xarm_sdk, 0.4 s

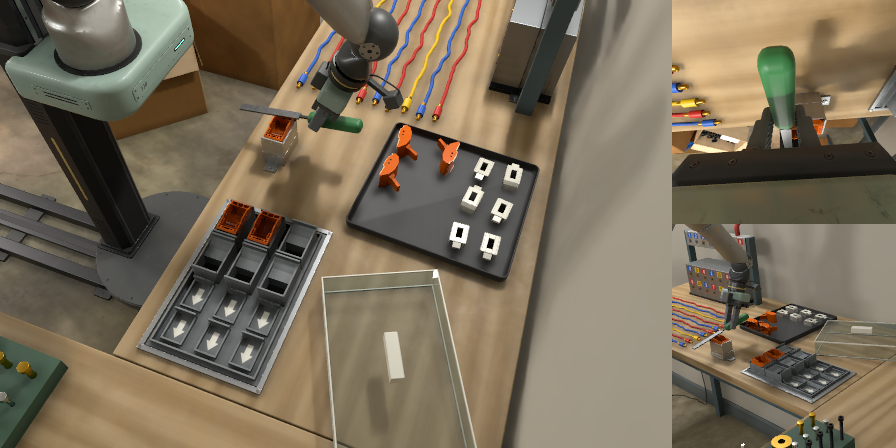R 498 2 88, -40 1 -92, -1 -100 0, 26. Base. Camera 774 -690 814, -19 54 -82, 94 35 2
arm.set_servo_cartesian([497.8, 2.4, 88.2, -179.8, 23.6, -0.3])
arm.set_gripper_position(198)
base.move(0.0, 0.0, 0.0)

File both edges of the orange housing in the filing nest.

arm.set_servo_cartesian([517.7, -3.6, 91.8, -180.4, 21.7, 0.0])
arm.set_gripper_position(151)
